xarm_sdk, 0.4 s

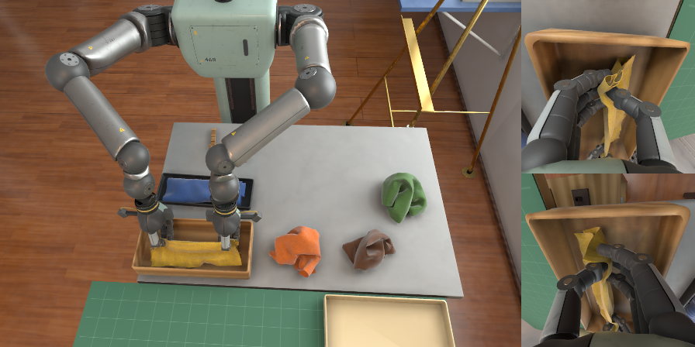R 665 -163 831, 24 5 -97, -97 0 -24, 0, tips 0 -7 145, 23 -5 143, 0 9 150, -23 -2 145. L 666 30 828, 26 -4 -97, 97 0 26, 0, tips 0 5 142, 23 -4 144, 0 -12 148, -23 -6 145. Base. Camera 1092 184 1870, -54 -6 -84, -5 100 -4
right.set_servo_cartesian([665.1, -163.4, 830.5, -166.3, 2.8, -89.1])
right.set_gripper_position(0)
right.move_thumb(0.0, -6.8, 144.9)
right.move_index(23.0, -5.1, 143.0)
right.move_middle(0.0, 9.4, 149.7)
right.move_ring(-23.0, -2.1, 144.9)
left.set_servo_cartesian([666.5, 29.7, 827.8, 165.1, 1.9, 89.4])
left.set_gripper_position(0)
left.move_thumb(0.0, 5.2, 142.1)
left.move_index(23.0, -3.9, 144.0)
left.move_middle(0.0, -12.4, 147.6)
left.move_ring(-23.0, -5.6, 144.9)
base.move(0.0, 0.0, 0.0)

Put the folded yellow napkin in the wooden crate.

right.set_servo_cartesian([665.3, -162.9, 830.5, -166.3, 2.8, -89.1])
right.move_thumb(0.0, 9.7, 136.2)
right.move_index(23.0, -5.6, 142.7)
right.move_middle(0.0, -7.6, 142.6)
right.move_ring(-23.0, -5.8, 142.8)
left.set_servo_cartesian([666.7, 32.1, 827.9, 165.1, 1.9, 89.5])
left.move_thumb(0.0, -3.3, 137.6)
left.move_index(23.0, -2.4, 143.2)
left.move_middle(0.0, 0.1, 142.8)
left.move_ring(-23.0, -2.4, 143.6)
base.move(-0.1, 0.1, 0.0)
